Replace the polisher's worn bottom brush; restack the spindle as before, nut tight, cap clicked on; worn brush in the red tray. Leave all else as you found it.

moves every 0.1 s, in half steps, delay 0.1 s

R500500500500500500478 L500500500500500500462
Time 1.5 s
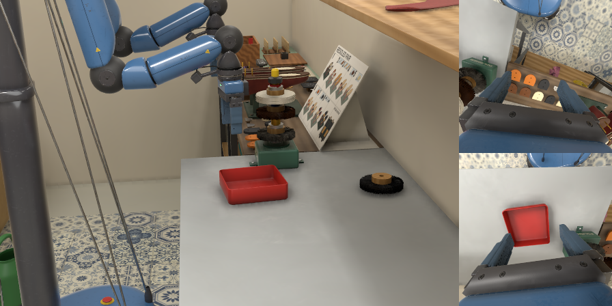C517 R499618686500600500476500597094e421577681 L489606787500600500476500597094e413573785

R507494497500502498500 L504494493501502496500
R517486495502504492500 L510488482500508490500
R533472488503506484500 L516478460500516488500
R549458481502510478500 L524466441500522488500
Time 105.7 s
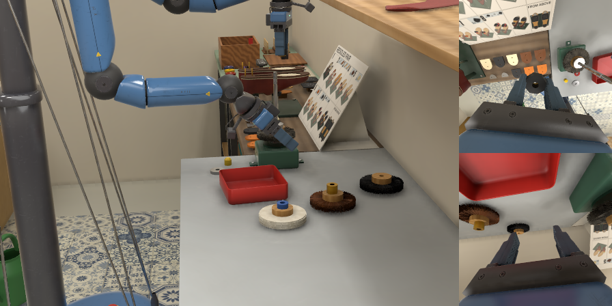C517 R536631698568570519473500596070e418579669 L539586781500600500472500404038e460540776

R443488595500476500500
R443486593502476500500
R450488590502476500500
R459492586500476500500
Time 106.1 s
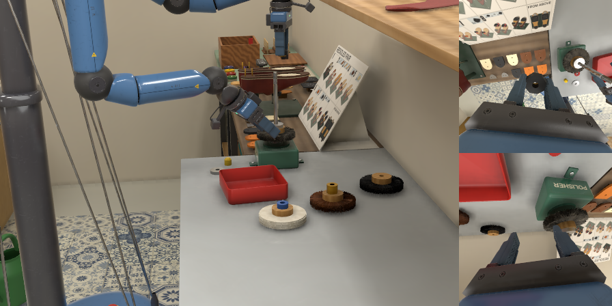C517 R524628718564570531456500590070e414579667 L539586781500600500472500404038e460540776

R486502579500484500500
R519510569502492500500
R546518556
R557520544
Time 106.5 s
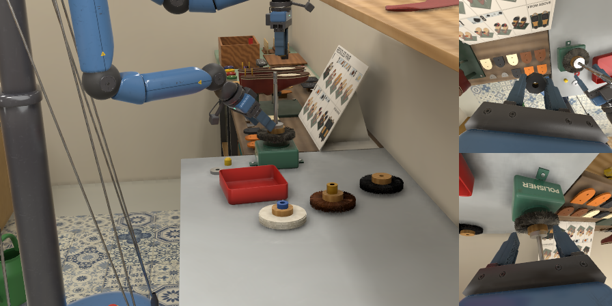C517 R526630733561570536449500586070e422579672 L539586781500600500472500404038e460540776

R544516527
R526508515
R511502506
hold
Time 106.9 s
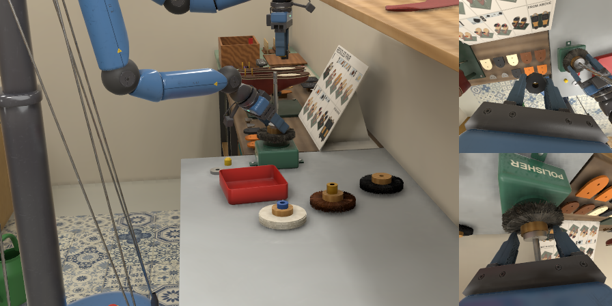C517 R534633738561570536449500586070e430577676 L539586781500600500472500404038e460540776

hold
R498500500500500500460
R500500500500500500460
R500500500500500500460
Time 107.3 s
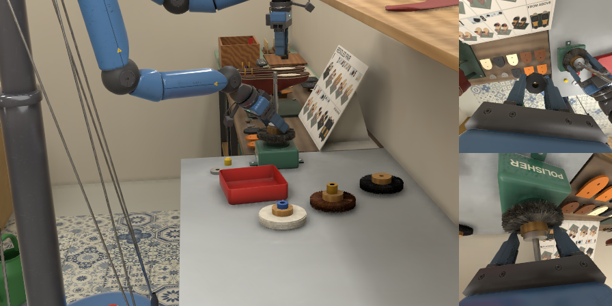C517 R533633738561570536449500586070e430577676 L539586781500600500472500404038e460540776

hold
hold
R498498500500500500460
R500498500500500500490
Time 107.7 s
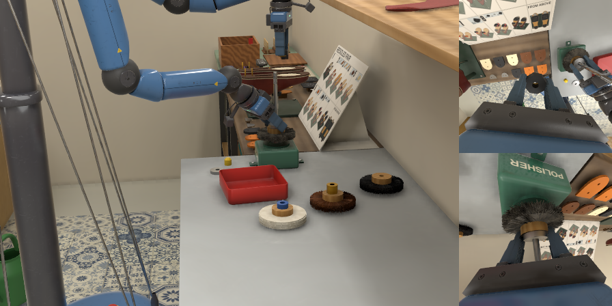C517 R533633738561571536449500586048e430577676 L539586781500600500472500404038e460540776

R500498500500500500490
R500498500500500500490
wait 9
R500482500
R500462500
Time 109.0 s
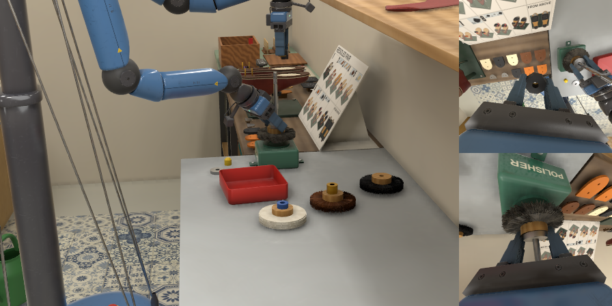C517 R533632738561571536449500586047e430577676 L539586781500600500472500404038e460540776

R500438500
R500416500
R500406500
R500406502
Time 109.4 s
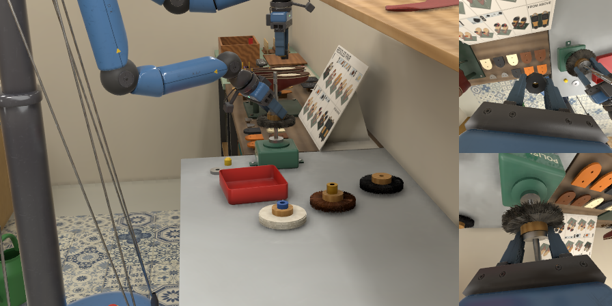C517 R533617738561571536449500586047e429578676 L539586781500600500472500404038e460540776

R500406502
R500404500
R500404500
R500406500
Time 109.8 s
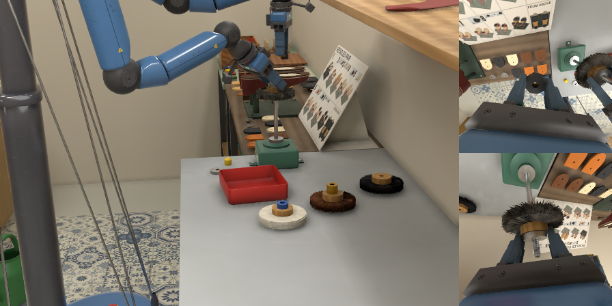C517 R533596738561571536449500586047e432577678 L539586781500600500472500404038e460540776

R498412500
R497420493
R491446472
R484476448
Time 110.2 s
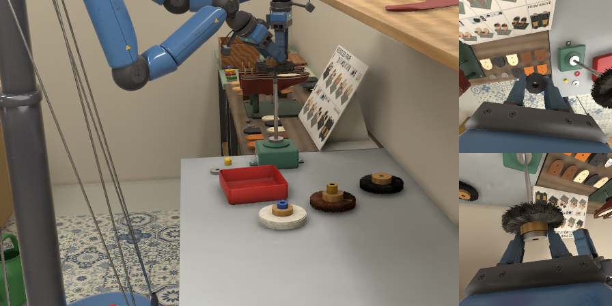C517 R533578736561570536449500586047e436576680 L539586781500600500472500404038e460540776

R476500426
R471516411
R473538411500508500500
R475556422500518500500
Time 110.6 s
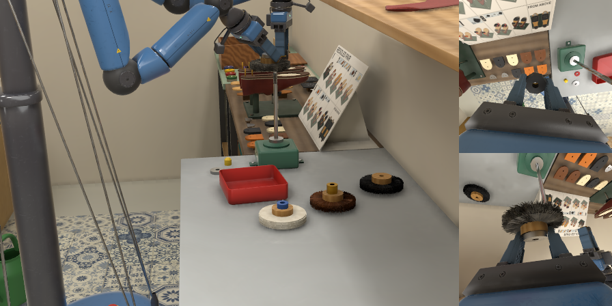C517 R527580719561571536450499586047e425578672 L539586781500600500472500404038e460540776

R479570433498522498500
R479580439498522500500
R481584439500520500500
R481582439500520500500
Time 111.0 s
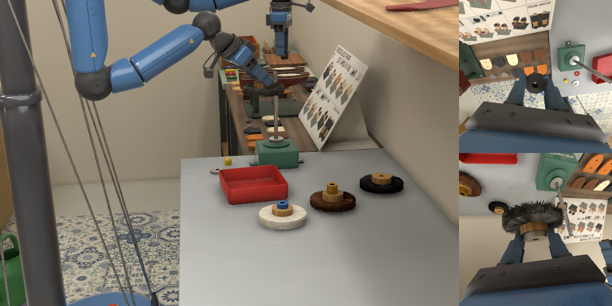C517 R522596704566571526464500593047e409578666 L539586781500600500472500404038e460540776

R479580439500520500500
R479582439500522500500
R479580439500524500500
R481578443500522500500
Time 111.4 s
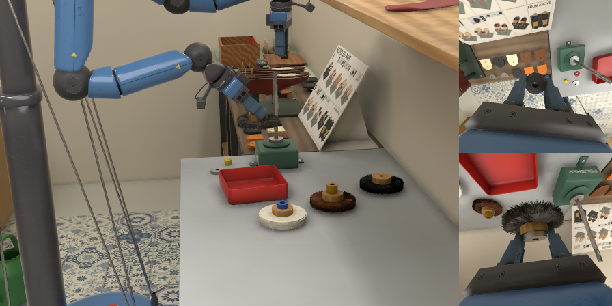C517 R518615691569571515480500598047e398577664 L539586781500600500472500404038e460540776

R485578454498514500500
R487576463
R491560474500502500500
R493538486
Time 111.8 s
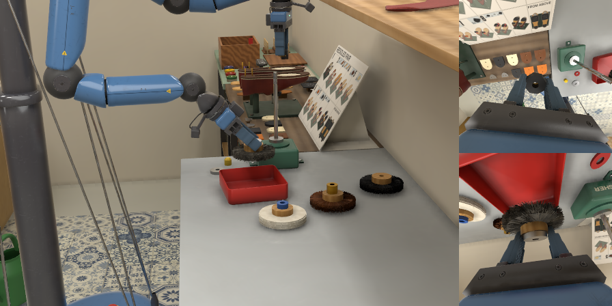C517 R515632681570571508488500599047e395576666 L539586781500600500472500404038e460540776

R495518493
hold
hold
hold
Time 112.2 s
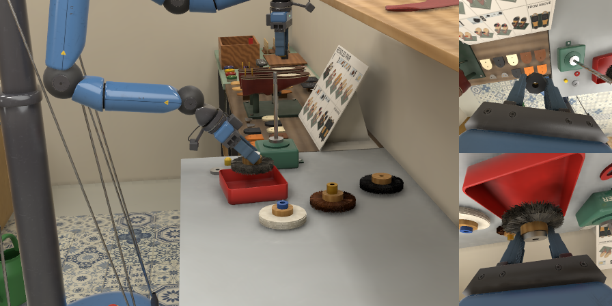C517 R514636680570571508489500599047e395576666 L539586781500600500472500404038e460540776

hold
R500508502
R500520500
R500540500
R500554500
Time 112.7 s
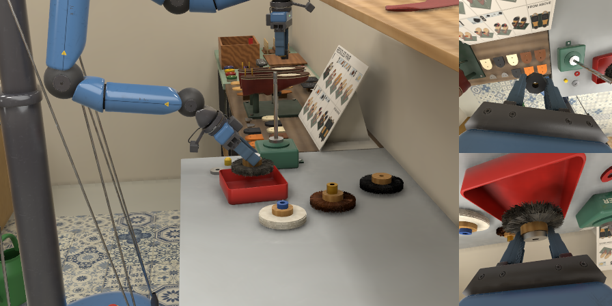C517 R514639680571570508489500599047e397577666 L539586781500600500472500404038e460540776

R498550500
R498538500
R498526500
R498516500
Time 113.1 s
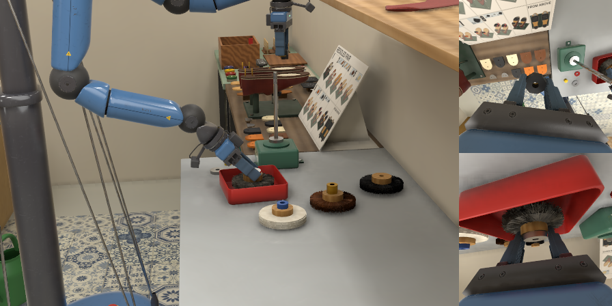C517 R515650680571570508489500599047e400577666 L539586781500600500472500404038e460540776

R498508500
hold
hold
R500500500500500500521
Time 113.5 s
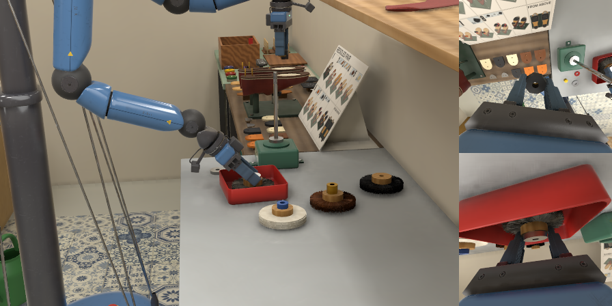C517 R514652680570570508489500599047e401577666 L539586781500600500472500404038e460540776

hold
hold
hold
hold
hold
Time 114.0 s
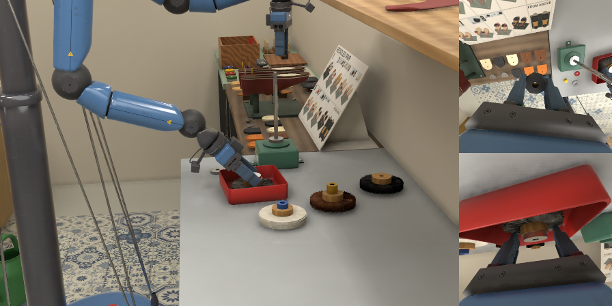C517 R514652680570571508489500599068e401577666 L539586781500600500472500404038e460540776

R498492500
R496478501
R498458500
R504438499
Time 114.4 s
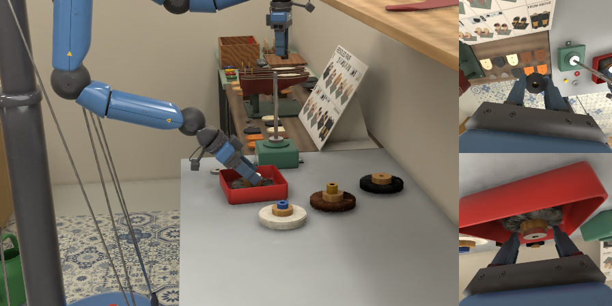C517 R514648680570571508489500599068e398577666 L539586781500600500472500404038e460540776

R529432500
R559442499
R580452499500502500500
R590456499
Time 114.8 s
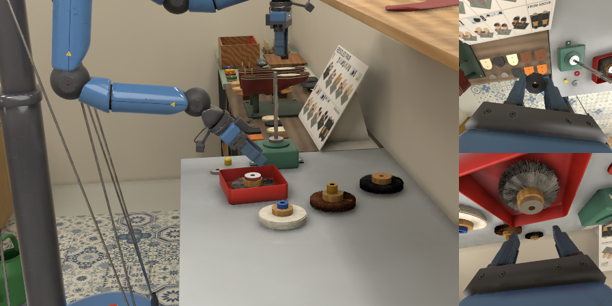C517 R523635679571570508489500599068e406578667 L539586781500600500472500404038e460540776

R592458500500502500500
R590458499500502500500
R588456499500502500500
R588456499500502500500
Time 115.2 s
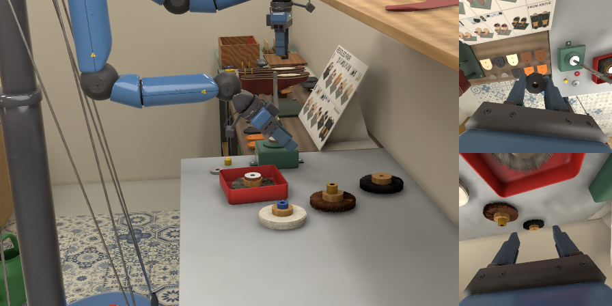C517 R543626679571571507490500600068e425578669 L539586781500600500472500404038e460540776

R588456499500504500500
R589456501
R589458501
R588458499500502500500
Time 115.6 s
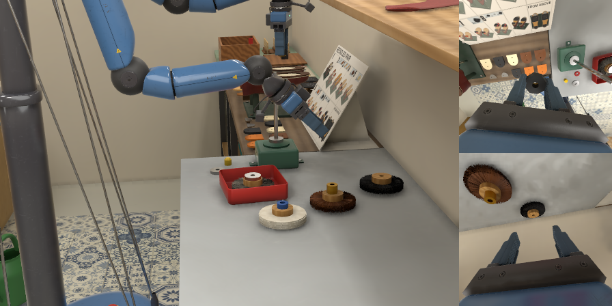C517 R563616679571570506492500600068e445574670 L539586781500600500472500404038e460540776

R586458499
R584458500500502500500
R569464501
R547474501
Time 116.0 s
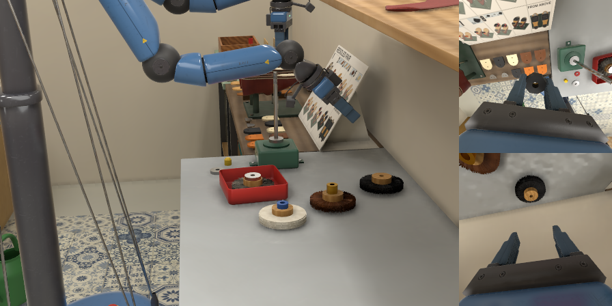C517 R583607679571571505494500600068e463566671 L539586781500600500472500404038e460540776

R525486499
R508494500
hold
hold
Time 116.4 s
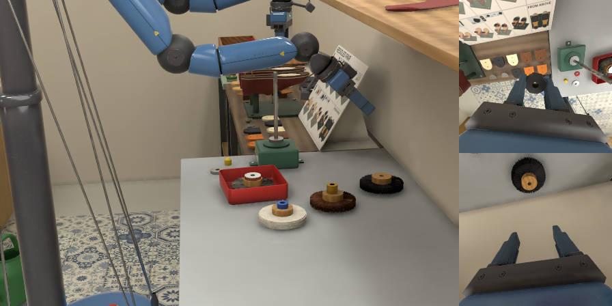C517 R588605678571571505494500600068e466564671 L539586781500600500472500404038e460540776

hold
L500500500
R500506500e500506500 L500506500e500508500
R500518500e500518500 L500516500e500520500
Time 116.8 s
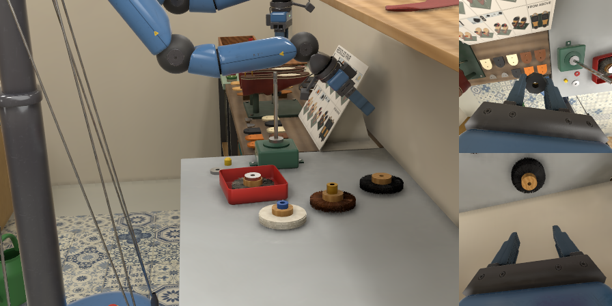C517 R588605679571571505494500600068e466564671 L539587781500600500472500404038e460540776

R500530500e500532500 L498528500e500532500
R500538500e500540500 L500540500e500540500
R500548500e500542500 L500550500e498544500
R500552500e500542500 L500550500e498544500
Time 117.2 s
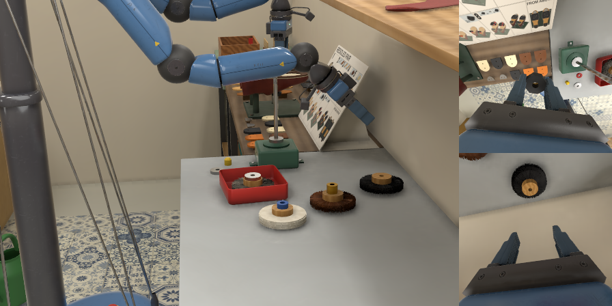C517 R588614679571571505494500600068e466573671 L539596781500600500472500404038e460548776

R498546500e500542500 L500546500e498544500
R498540500e500542500 L500542500e500542500
R500538500e500540500 L498540500e500542500
R500538500e500540500 L498538500e500542500
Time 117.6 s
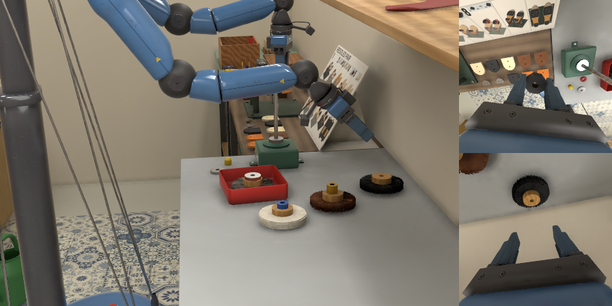C517 R588624678571571505494500600068e466582671 L539606781500600500472500404038e460558776

R500538500e500542500 L500538500e500542500
R498542500e500542500 L500542500e500542500
R500540500e500540500 L500540500e500542500
R500538500e500540500 L500538500e500542500
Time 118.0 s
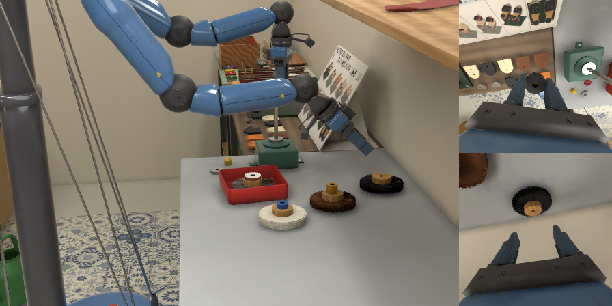C517 R588634678571571505494500600068e466591671 L539615781500600500472500404038e460567776

R500538500e500542500 L500538500e500542500
R498542500e498542502 L498540500e500544500
R498538500e498542502 L498536500e500542500
R500528500e500540500 L500528500e500540500
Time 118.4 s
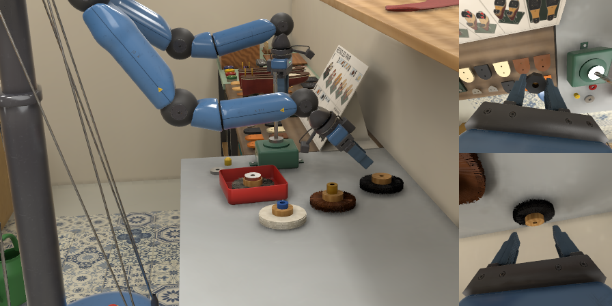C517 R587643678571571505494500600068e466601671 L539624781500600500472500404038e460577776

R500514500e500526500 L500514500e502524500
hold
hold
hold
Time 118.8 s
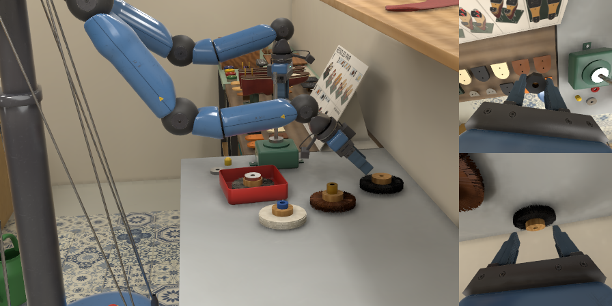C517 R588645678571571505494500600068e466604671 L539626781500600500472500404038e460580776

hold
hold
R514508501
R530518502
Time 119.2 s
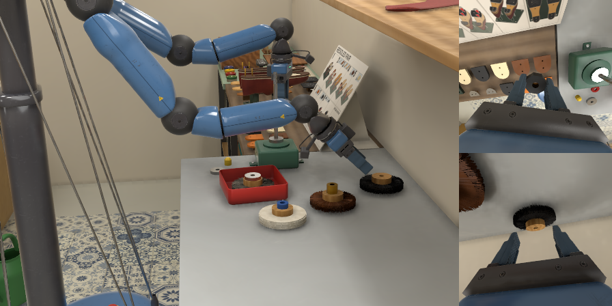C517 R589645679571571505494500600068e467603671 L539626781500600500472500404038e460580776

R546526503
R556532503
R546526503
R526516501
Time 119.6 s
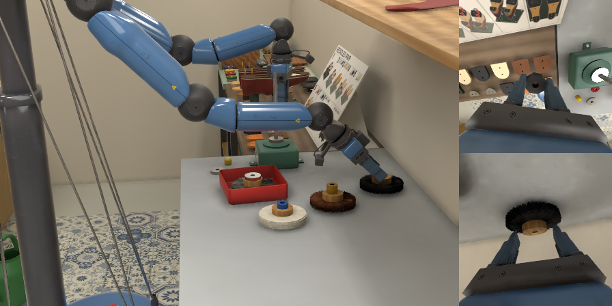C517 R600652679571571505494500600068e480593672 L539626781500600500472500404038e460580776

R510506500
hold
hold
hold
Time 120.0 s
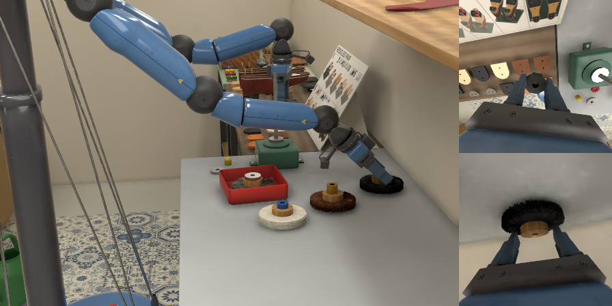C517 R601652679571571505494500600068e482591672 L539626781500600500472500404038e460580776

R500500500500502500460
R500500500500502500460
R500498502500500500460
R500498502500500500460
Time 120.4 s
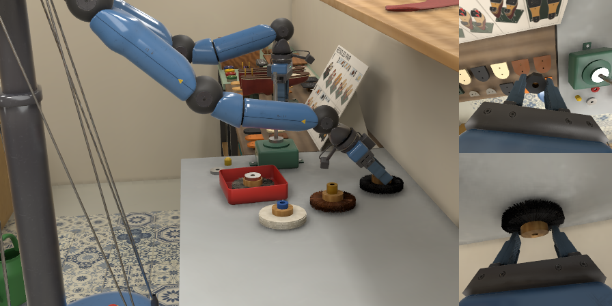C517 R601652679571571504494500600051e482591672 L539626781500600500472500404038e460580776

R498498500500500500460
R498498500500500500490
R500498500500500500490
R500498500500500500490
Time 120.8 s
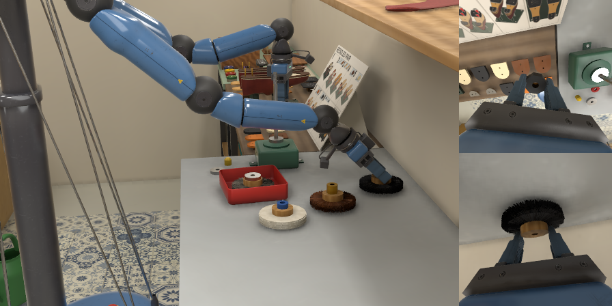C517 R601652679571571504495500600051e482591672 L539626781500600500472500404038e460580776

hold
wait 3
R500496500 L500496500
R500488500e500488500 L500488500e500488500
R500474500e500474500 L498474500e498476500
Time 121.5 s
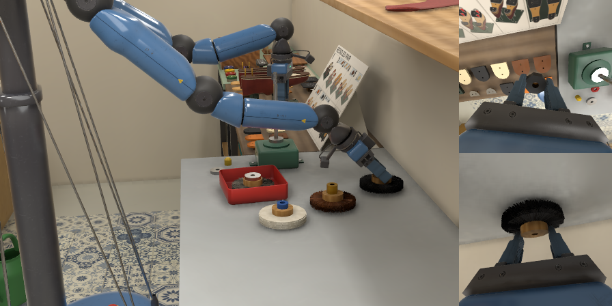C517 R601651679570571504495500600051e482590672 L539625781500600500472500404038e460579776

R498462500e498466500 L498462500e498466500
R498452500e496466499 L498454500e500460500
R498452500e496466499 L498454500e500460500
R498458500e498464500 L500458500e500462500
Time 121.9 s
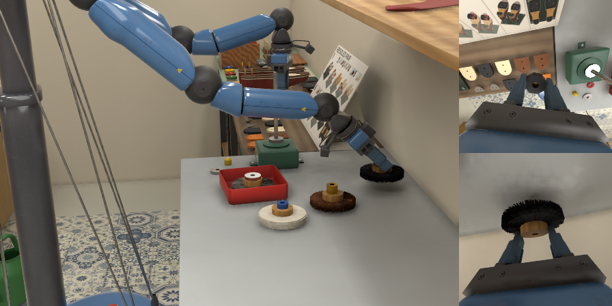C517 R601642679571571504495500600051e482582672 L539616781500600500472500404038e461571776

R500462500e498462500 L500462500e500462500
R500462500e498462500 L500460500e500462500
R500462500e498462500 L500462500e498462500
R498460500e498464500 L498462500e500464502
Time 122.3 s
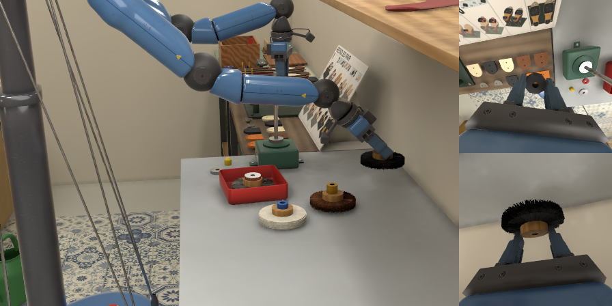C517 R601633679571571504495500600051e482574672 L539607781500600500472500404038e461562776

R498462500e498464500 L498464500e498464502
R498462500e500462500 L498462500e498464502
R500462502e500462500 L498462500e500462500
R500462502e500462500 L500462500e500462500
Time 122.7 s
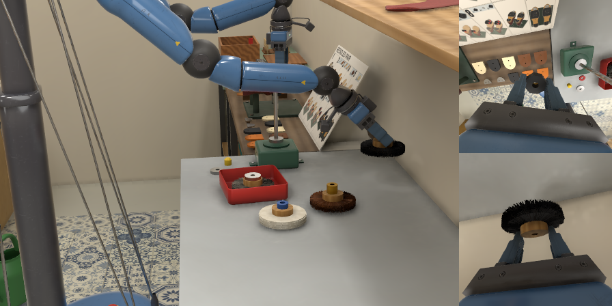C517 R601625679571571504495500600051e482566672 L539599781500600500472500404038e461554776

R498462500e498462500 L500462500e500462502
R498460500e498462500 L500460502e500462502
R500462500e500460500 L498462500e498462502
R500466500e502460500 L498466500e498464500
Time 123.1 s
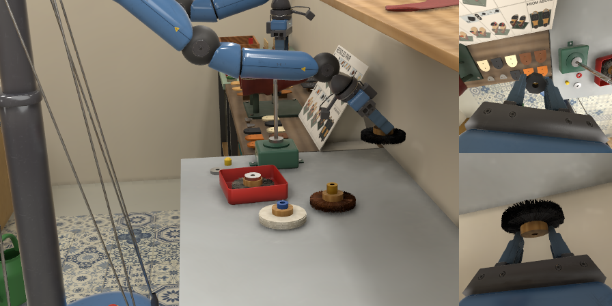C517 R601616679571571504495500600051e482557672 L539590781500600500472500404038e461545776

R498476500e502460500 L500476500e498466500
R500488500e502476500 Le498482502
R500496500e500494500
hold
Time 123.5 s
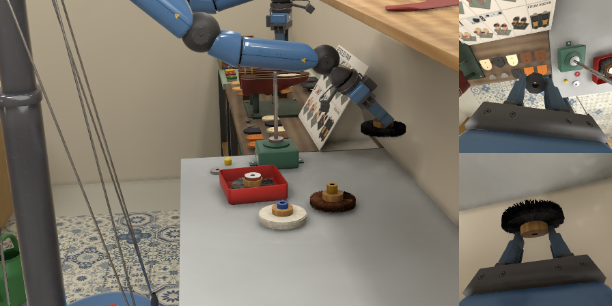C517 R601614679571571504495500600051e482552672 L539588781500600500472500404038e460541776

L500496500
L498496500
hold
R490490508500496498500
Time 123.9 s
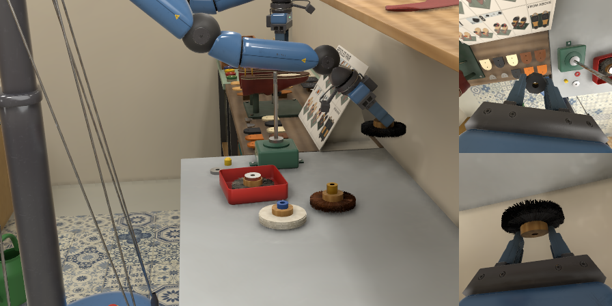C517 R601614679570571504495500600051e482552672 L539587781500600500472500404038e460541776

R478482518500494498500
R459470535500490500500
R441454550498484500500
R430446557500480500500
